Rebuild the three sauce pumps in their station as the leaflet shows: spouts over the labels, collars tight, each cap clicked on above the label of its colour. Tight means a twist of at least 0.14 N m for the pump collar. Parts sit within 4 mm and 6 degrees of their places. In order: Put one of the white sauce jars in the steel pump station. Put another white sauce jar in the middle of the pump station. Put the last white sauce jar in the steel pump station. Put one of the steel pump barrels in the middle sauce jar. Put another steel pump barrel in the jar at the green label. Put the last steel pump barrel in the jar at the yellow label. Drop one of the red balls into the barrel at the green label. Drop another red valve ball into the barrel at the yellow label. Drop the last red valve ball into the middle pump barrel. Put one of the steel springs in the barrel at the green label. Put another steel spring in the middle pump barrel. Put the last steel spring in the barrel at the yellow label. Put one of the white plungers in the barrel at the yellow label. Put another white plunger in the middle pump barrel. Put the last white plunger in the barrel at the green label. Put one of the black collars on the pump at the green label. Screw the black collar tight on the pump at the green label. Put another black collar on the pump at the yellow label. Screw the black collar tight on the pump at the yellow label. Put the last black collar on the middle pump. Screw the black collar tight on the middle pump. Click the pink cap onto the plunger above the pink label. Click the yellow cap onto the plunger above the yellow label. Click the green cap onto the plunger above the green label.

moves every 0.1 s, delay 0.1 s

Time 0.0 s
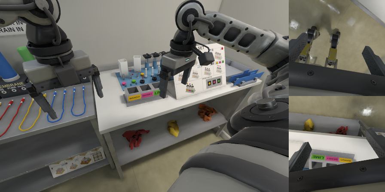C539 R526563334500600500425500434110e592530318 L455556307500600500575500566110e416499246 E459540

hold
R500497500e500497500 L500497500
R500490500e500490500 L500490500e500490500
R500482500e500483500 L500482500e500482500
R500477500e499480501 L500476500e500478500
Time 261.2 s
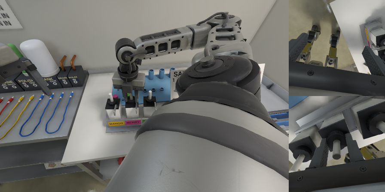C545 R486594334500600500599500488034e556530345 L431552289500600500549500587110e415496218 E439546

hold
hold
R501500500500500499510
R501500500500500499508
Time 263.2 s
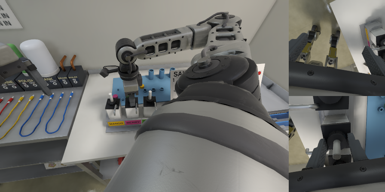C545 R486594334500600500478500597042e556530345 L431552289500600500549500587110e415496218 E439546

hold
R500500500500500500485
hold
hold
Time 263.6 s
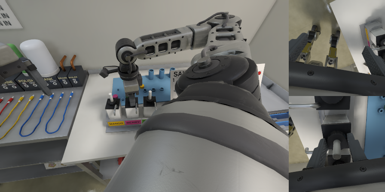C545 R486594334500600500476500597035e556530345 L431552289500600500549500587110e415496218 E439546

hold
R500500500500507500500
R500500500500526500500
R500500500500543500490
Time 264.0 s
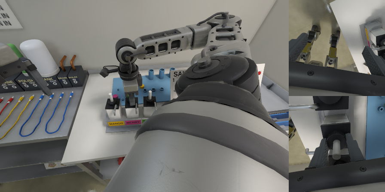C545 R486594334500600500480500598035e556530345 L431552289500600500549500587110e415496218 E439546

R500500500500551500500
R500500500500552500500
R500500500500552500500
R500500500500552500500
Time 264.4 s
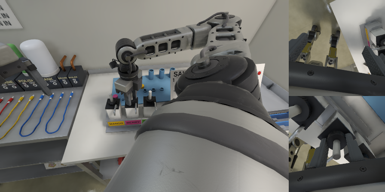C545 R486595334500600500555500583035e556530345 L431552289500600500549500587110e415496218 E439546

R500500501500552500500
R501500501500553500500
R501500501500553499500
R501500500501546499500
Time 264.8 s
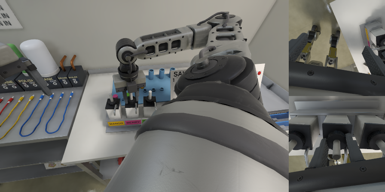C545 R486595334499600499598501521035e557530345 L431552289500600500549500587110e415496218 E439546

R501500500501527499500
hold
hold
R500500501500500500510
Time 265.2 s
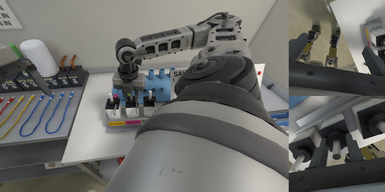C545 R486595334500600500599500488035e556530345 L431552289500600500549500587110e415496218 E439546

R500500501500500500507
R500500500500499500500
R500500499500484500500
R500500499500464500500
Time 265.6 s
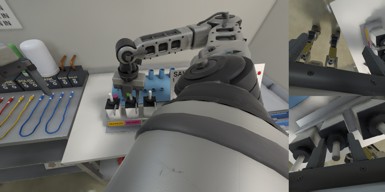C545 R486595334500600500600500491042e556530345 L431552289500600500549500587110e415496218 E439546

R500500500500452500500
R500500500500448500500
R500500500500448500500
R500500500500448500500
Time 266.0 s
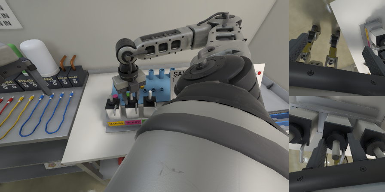C545 R486595334500600500582500557042e556530345 L431552289500600500549500587110e415496218 E439546

R500500500500448500500
R500500500500447500500
R500500500500447500500
R500500500500448500500
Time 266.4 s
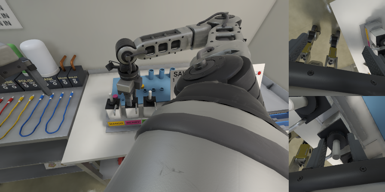C545 R486595334500600500519500598042e556530345 L431552289500600500549500587110e415496218 E439546

R500500500500463500500
R500500500500484500500
hold
hold
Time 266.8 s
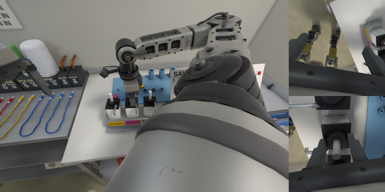C545 R486595334500600500476500597042e556530345 L431552289500600500549500587110e415496218 E439546

R500500500500500500485
hold
hold
hold
R500500500500507500500
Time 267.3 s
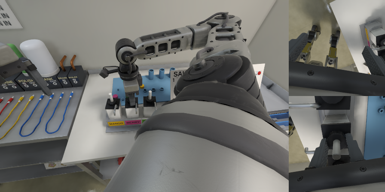C545 R486595334500600500476500597035e556530345 L431552289500600500549500587110e415496218 E439546

R500500500500526500490
R500500500500543500500
R500500500500551500500
R500500500500552500500
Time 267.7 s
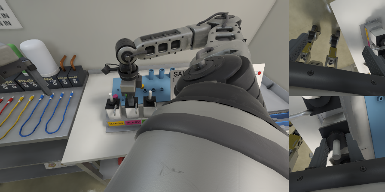C545 R486595334500600500510500599035e556530345 L431552289500600500549500587110e415496218 E439546

R500500500500552500500
R500500501500553500500
R500500501501553500500
R501501501501552500500
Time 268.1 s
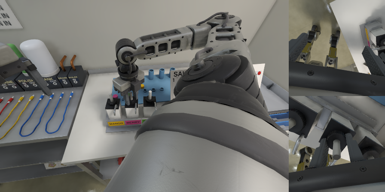C545 R486595334500600500570500572035e556530345 L431552289500600500549500587110e415496218 E439546

R501501501500552499500
R501501501500546499500
R501501500500527499500
hold
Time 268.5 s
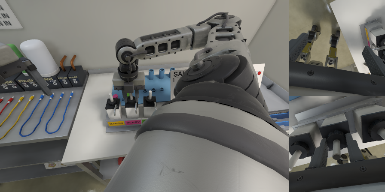C545 R485595334500600500600500496035e556530345 L431552289500600500549500587110e415496218 E439546

hold
R501501500500500500510
R501501500500500500507
R500500500
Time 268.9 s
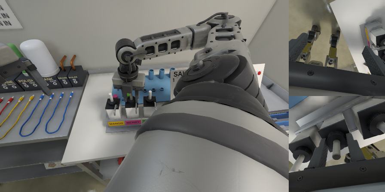C545 R486595334500600500599500488045e556530345 L431552289500600500549500587110e415496218 E439546

R500499500500485500500
R500499500500464500500
R500500500500451500500
R500500500500448500500
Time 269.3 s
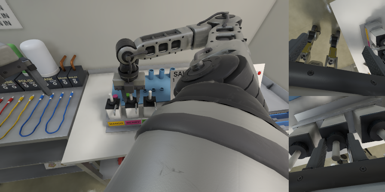C545 R486595334500600500599500512042e557530345 L431552289500600500549500587110e415496218 E439546

R500500500500448500500
R500500500500447500500
R499500500500447500500
R500500500500448500500
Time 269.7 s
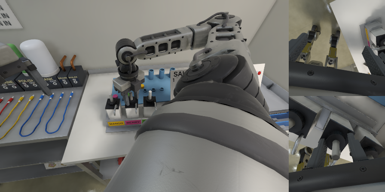C545 R486595334500600500563500578042e556530345 L431552289500600500549500587110e415496218 E439546

R500500500500448500500
R500500500500448500500
R500500500500463500500
R500500500500484500500
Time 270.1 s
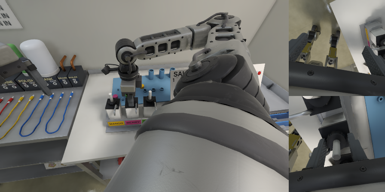C545 R486595334500600500491500600042e556530345 L431552289500600500549500587110e415496218 E439546

hold
hold
R500500500500500500485
hold
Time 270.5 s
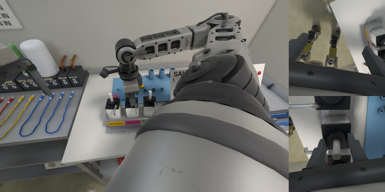C545 R486595334500600500477500597042e556530345 L431552289500600500549500587110e415496218 E439546

hold
hold
R500500500500507501491
R500500500500526501500
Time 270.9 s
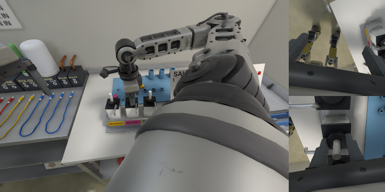C545 R486595334500600500477500597034e556530345 L431552289500600500549500587110e415496218 E439546

R500500500500543500500
R500501500500551500500
R500501500500552500500
R500500501500552500500
